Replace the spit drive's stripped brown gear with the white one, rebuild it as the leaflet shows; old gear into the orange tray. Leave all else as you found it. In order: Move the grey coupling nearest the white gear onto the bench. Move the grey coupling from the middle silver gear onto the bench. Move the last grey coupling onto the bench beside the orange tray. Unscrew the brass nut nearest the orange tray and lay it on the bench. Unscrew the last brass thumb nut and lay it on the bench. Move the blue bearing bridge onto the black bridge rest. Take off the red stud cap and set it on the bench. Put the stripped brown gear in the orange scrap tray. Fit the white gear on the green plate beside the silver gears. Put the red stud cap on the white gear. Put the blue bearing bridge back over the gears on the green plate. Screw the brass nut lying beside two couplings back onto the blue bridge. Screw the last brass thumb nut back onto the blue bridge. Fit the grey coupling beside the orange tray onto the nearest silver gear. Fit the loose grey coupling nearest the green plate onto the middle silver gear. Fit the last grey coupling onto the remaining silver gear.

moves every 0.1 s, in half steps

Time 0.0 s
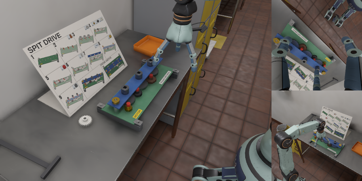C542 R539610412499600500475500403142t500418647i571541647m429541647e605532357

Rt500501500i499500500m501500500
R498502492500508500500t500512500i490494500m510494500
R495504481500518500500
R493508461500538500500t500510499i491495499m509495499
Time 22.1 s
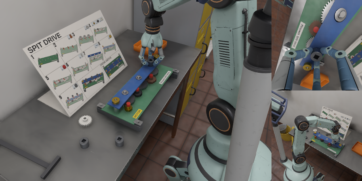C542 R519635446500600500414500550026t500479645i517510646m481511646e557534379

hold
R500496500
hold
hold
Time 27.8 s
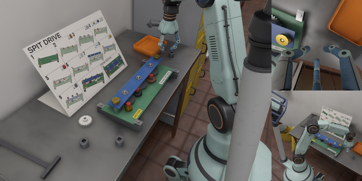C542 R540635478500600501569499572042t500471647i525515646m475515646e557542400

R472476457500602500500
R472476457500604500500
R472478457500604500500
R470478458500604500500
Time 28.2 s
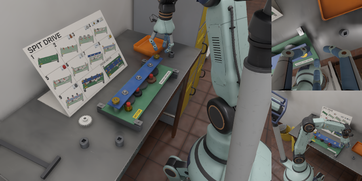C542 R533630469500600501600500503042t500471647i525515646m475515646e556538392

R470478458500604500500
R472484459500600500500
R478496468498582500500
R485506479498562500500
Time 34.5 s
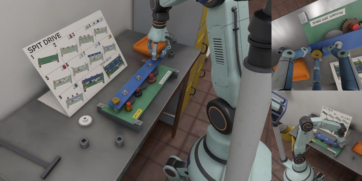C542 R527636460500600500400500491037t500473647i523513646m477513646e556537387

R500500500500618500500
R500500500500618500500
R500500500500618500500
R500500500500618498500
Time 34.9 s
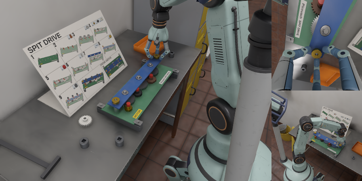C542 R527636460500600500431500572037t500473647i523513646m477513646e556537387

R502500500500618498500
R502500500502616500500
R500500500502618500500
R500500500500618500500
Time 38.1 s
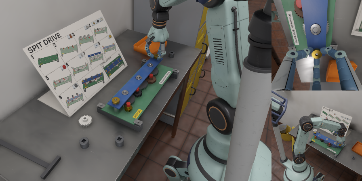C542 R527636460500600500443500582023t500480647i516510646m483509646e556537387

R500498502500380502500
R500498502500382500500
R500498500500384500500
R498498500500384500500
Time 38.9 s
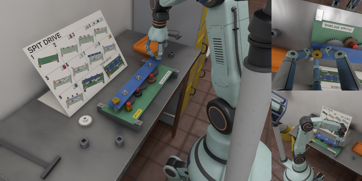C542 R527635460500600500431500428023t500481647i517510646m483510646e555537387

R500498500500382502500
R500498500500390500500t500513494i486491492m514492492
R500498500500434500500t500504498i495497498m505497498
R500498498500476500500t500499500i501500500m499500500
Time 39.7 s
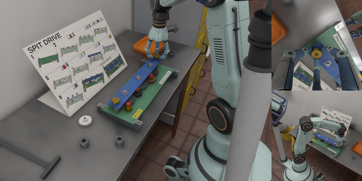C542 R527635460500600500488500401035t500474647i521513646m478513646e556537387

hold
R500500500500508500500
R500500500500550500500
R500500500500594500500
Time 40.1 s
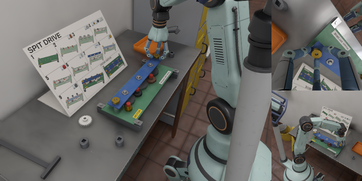C542 R527635460500600500463500407037t500473647i523513646m477513646e556537387

R500500500500614500500m500500501
R500500502500616498500
R500500502500616498500
R500500500500618500500
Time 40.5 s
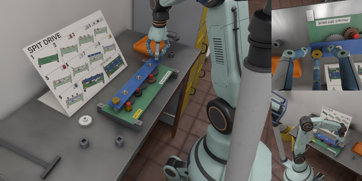C542 R527635460500600500405500470037t500473647i523513646m477513647e556537387

R500500500502618500500
R500500500502616500500
R500500500500618500500
R500500500500616500500
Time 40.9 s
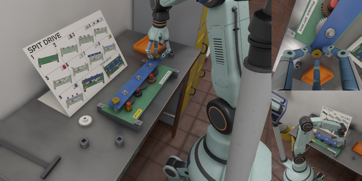C542 R527635460500600500416500555037t500473647i523513646m477513647e556537387

R500500500500618500500
R500500500500618500500
R500500500500618500500
R500500500500618498500
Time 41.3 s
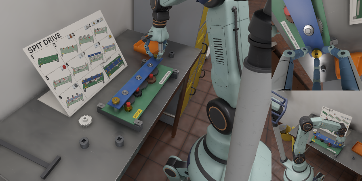C542 R527635460500600500490500600037t500473647i523513646m477513647e556537387

R500500500500616498500
R500500500502616500500
R500500500502618500500
R500500500502620500500
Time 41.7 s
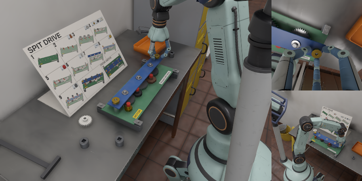C542 R527635460500600500571500570037t500473647i523513646m477513647e556537387

R500500500500618500500
R500500500500616500500
R500500500500618500500
R500500500501618498500t500506500i496498501m505497500
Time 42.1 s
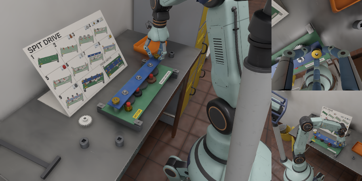C542 R527635460500600500599500489037t500473647i523513646m477513647e556537387

R500500500501616498500
R500500500500610500500t500506499i496498500m505497499
R500500500500568500500t500506500i495497500m505497500
Rt500503500i495497500m501499500
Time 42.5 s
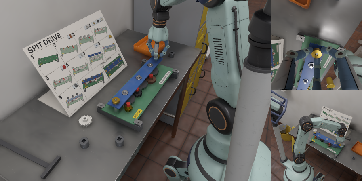C542 R527635460500600500574500432026t500480647i518511647m481511648e556537387

Rt500501500i495497500
R500502500500500500500t500505498i495497498m507496497
Rt500511495i488493493m514491493
R500502500500492500500t500514494i485491491m518490491
R500500500500450500500m516490491
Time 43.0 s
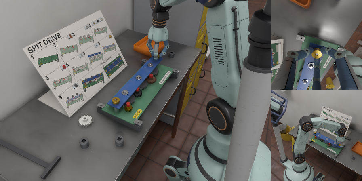C542 R527635460500600500578500437023t500481647i516510647m482510647e556537387

R500500500500406500500
R500500500500386500500t500513494m517491491
R500500500498382500500t500515493i484489490m520490490
R500500500498382500500t500516492i482488489m522490488
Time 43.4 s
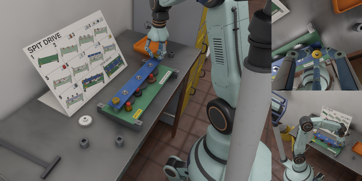C542 R527635460500600500598500517023t500481647i516510647m482509647e555537387

R500500500499382502500t500517492i481487488m522489488
R500498500500384502500
R500498502500382500500m522489487
R500500502500382500500
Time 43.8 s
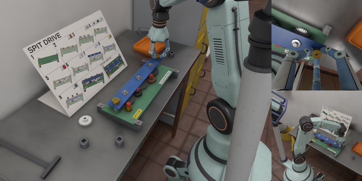C542 R527635460500600500549500587023t500481647i516510646m483509647e556537387

R500500502498380500500
R500498500498382500500
R500498500498382500500
R500500500500382502500
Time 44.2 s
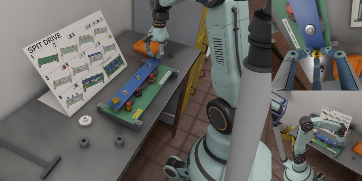C542 R527635460500600500463500593023t500481647i517510646m483509647e556537387

R500500500500384502500
R500498500498382500500
R498498500498382500500
R498500500500382500500
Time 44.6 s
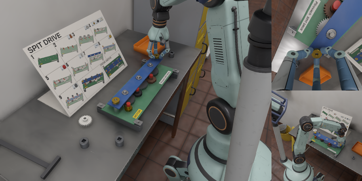C542 R527635460500600500405500530023t500481647i517510647m483509646e556537387

R500498500500384500500m522490488
R500498500500382500500
R500500500500382500500
R500498498500380500500
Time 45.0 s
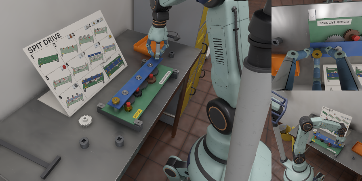C542 R527635461500600500417500444023t500481647i517510647m483510646e556537387

R500498498498384500500
R500500500498384500500
R500498500499390502500t500513494i485490491m516492492
R500498500500430502500t500504499i494496498m506497498
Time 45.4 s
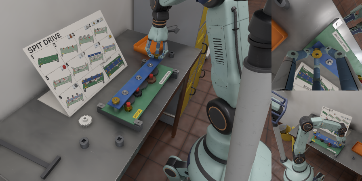C542 R527635460500600500484499401023t500481647i517510647m483510647e556537387

R502500500500476500500t500499500i501500500m499500500
Rt500497500i502501500m497501500
R500500500t500495499i504502499m496502499
Rt500493499i506503499m495503499
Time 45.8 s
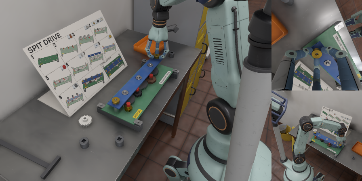C542 R527635460500600500488500401031t500477647i520511646m479511647e556537387

Rt500495500i504502500m496503500
Rt500498500m498502500
R500500500500508500500
R500500500502550500500
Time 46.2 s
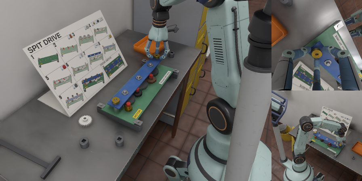C542 R527635460500600500481500402038t500473646i523513647m477514646e556537387

R500500500502594500500
R500500500500612500500
R500500500500618500500
R500500500500618498500
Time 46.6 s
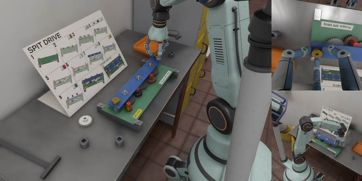C542 R527635460500600500414500449038t500473646i523513647m477514646e556537387

R500500500500620498500
R500500500500616500500
R500500500502616500500
R500500500502618500500
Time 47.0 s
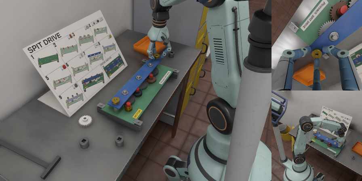C542 R527635460500600500406500535038t500473646i523513647m477514646e556537387

R500500500500618500500
R500500500500618500500
R500500500500618500500
R500500500500618500500
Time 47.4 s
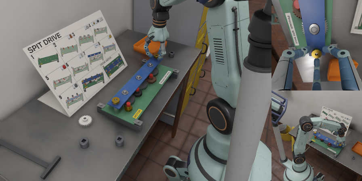C542 R527635460500600500468500595038t500473646i523513647m477514646e556537387

R500500500500618500500
R500500500500616498500
R500500500500620498500
R500500500502618500500
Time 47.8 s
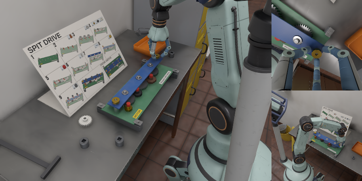C542 R527635460500600500554500584038t500473646i523513647m477514646e555537387

R500500500502616500500
R500500500502616500500
R500500500500618500500
R500500500500618500500
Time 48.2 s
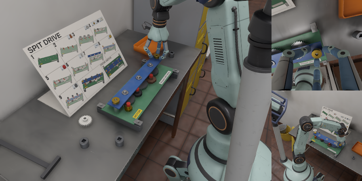C542 R527635460500600500599500511038t500473646i523513647m477514646e556537387

R500500500500618498500t500505500i496498500m504498500
R500500500501616498500
R500500500501610498500t500505500i495498500m504497500
R500500500500568500500t500505500i495497500m504497500
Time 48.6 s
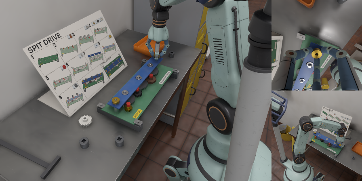C542 R527635460500600500576500435028t500478646i519511647m481511646e556537387

R500500500500524500500t500505500i496497500m504497500
Rt500501500i499499500m500499500
R500500500500500500500t500505497i492495496m508495496
R500500500500492500500t500512494i484491491m515491492
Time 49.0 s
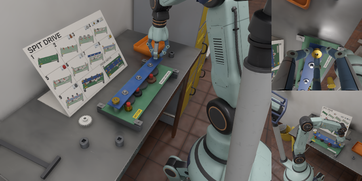C542 R527635460500600500574500432025t500480646i518510647m482511646e556537387

R500500500500450500500t500516492i479488487m520488488
R500500500500406500500
R500498500500386502500i482488489
R500498500499384502500
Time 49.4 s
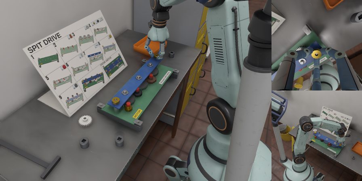C542 R527635460500600500600500495023t500481646i516510646m483510646e556537387

R500498500498384500500
R500498498500380500500
R500498498500382500500
R500498500498384500500
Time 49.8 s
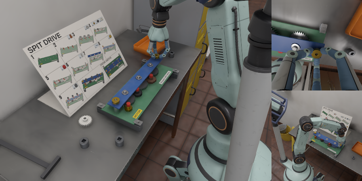C542 R527635460500600500567500574023t500481646i516510646m483510646e556537387

R500498500498384500500
R502498500500380502500
R502498500500382502500
R502498500498382500500
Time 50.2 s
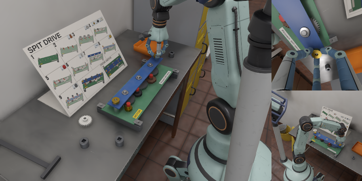C542 R527635460500600500484500599023t500481646i516510646m483510646e556537387

R502498500498380500500
R502498500500384500500
R502498500500384500500i483487490m518490490
R500498500500382500500
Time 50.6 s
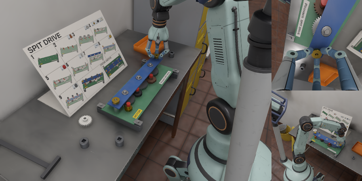C542 R527635460500600500414500550023t500481646i516510646m483510646e556537387

R500498500500382500500
R502498500500380500500
R502498501498382500500
R500498502498382500500
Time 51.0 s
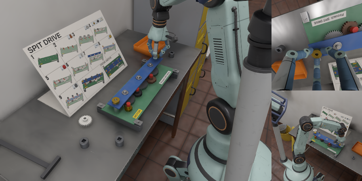C542 R527635460500600500407500464023t500481646i517510646m483510646e556537387

R500498500500384500500
R500498500500382502500
R500498502500384500500
R500498502500390500500t500512495i486490492m513491493
